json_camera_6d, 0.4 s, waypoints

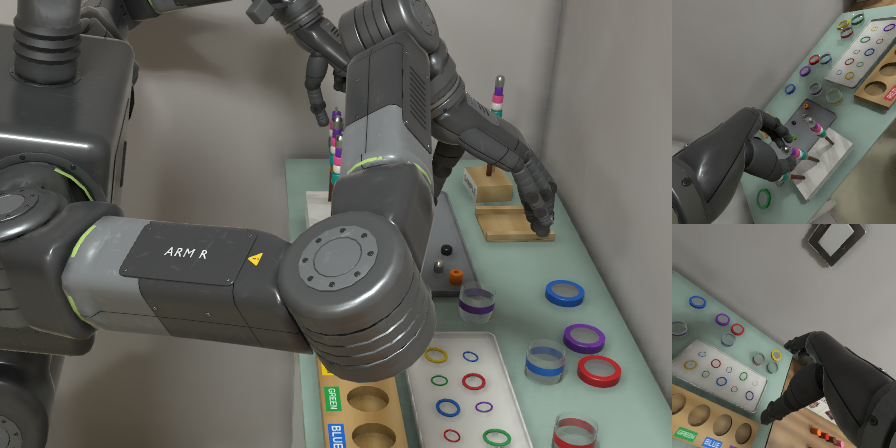R 142 -10 1123, -4 88 48, 100 0 8, 96, tips 15 -12 123, 21 106 124, 4 106 125, -13 107 122, -28 104 102. L 0 -145 1549, -5 88 48, -96 -17 21, 19, tips 16 -30 124, 24 -64 126, 6 -64 125, -10 -40 61, -21 -40 56. Base. Camera 1584, 4 -87 -48
{"right": {"position": [0.142, -0.010, 1.123], "rotation": [-0.072, -0.484, 0.872, 0.996, 0.003, 0.084], "gripper": 0.096, "thumb": [0.015, -0.012, 0.123], "index": [0.021, 0.106, 0.124], "middle": [0.004, 0.106, 0.125], "ring": [-0.013, 0.107, 0.122], "little": [-0.028, 0.104, 0.102]}, "left": {"position": [0.000, -0.145, 1.549], "rotation": [-0.268, 0.452, -0.851, -0.962, -0.172, 0.211], "gripper": 0.019, "thumb": [0.016, -0.030, 0.124], "index": [0.024, -0.064, 0.126], "middle": [0.006, -0.064, 0.125], "ring": [-0.010, -0.040, 0.061], "little": [-0.021, -0.040, 0.056]}, "base": [0.000, 0.000, 0.000]}

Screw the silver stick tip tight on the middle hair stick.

{"right": {"position": [0.142, -0.010, 1.123], "rotation": [-0.072, -0.484, 0.872, 0.996, 0.003, 0.084], "gripper": 0.096, "thumb": [0.015, -0.012, 0.123], "index": [0.021, 0.106, 0.124], "middle": [0.004, 0.106, 0.125], "ring": [-0.013, 0.107, 0.122], "little": [-0.028, 0.104, 0.102]}, "left": {"position": [0.000, -0.144, 1.548], "rotation": [0.566, 0.420, -0.709, -0.823, 0.238, -0.516], "gripper": 0.019, "thumb": [0.016, -0.030, 0.124], "index": [0.024, -0.063, 0.126], "middle": [0.006, -0.064, 0.125], "ring": [-0.010, -0.040, 0.064], "little": [-0.021, -0.040, 0.058]}, "base": [0.000, 0.000, 0.000]}
